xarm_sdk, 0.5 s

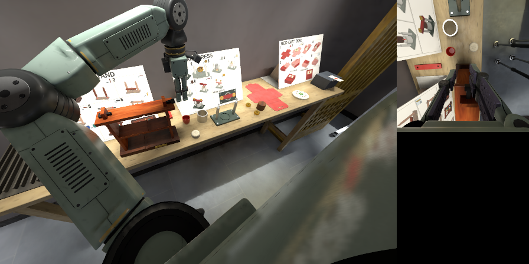R 645 -238 1024, 0 0 -100, -97 24 0, 28. Base. Camera 221 -43 1328, 54 -36 -76, -55 -83 0
arm.set_servo_cartesian([645.3, -238.0, 1024.2, 180.0, -0.1, -104.0])
arm.set_gripper_position(201)
base.move(0.0, 0.0, 0.0)

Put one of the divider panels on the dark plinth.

arm.set_servo_cartesian([656.0, -221.6, 1023.9, 180.1, -0.1, -104.0])
